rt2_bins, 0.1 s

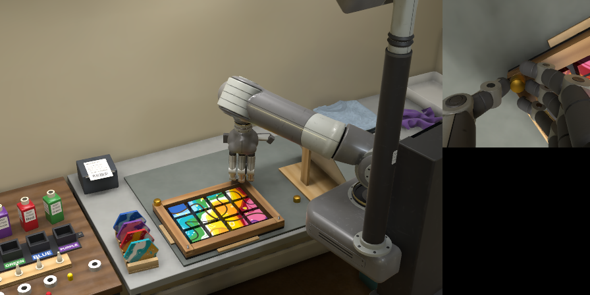R 647 -46 67, 1 0 -100, -71 70 -1, 20, tips 0 -21 176, 30 13 176, 0 22 179, -30 13 176. Base. Camera -825 1214 1363, 67 -53 -52, -63 -78 -1

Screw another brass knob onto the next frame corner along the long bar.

0 128 128 128 128 128 128 248 128 127 129 128 128 128 128 130 129 128 128 128 128 128 128
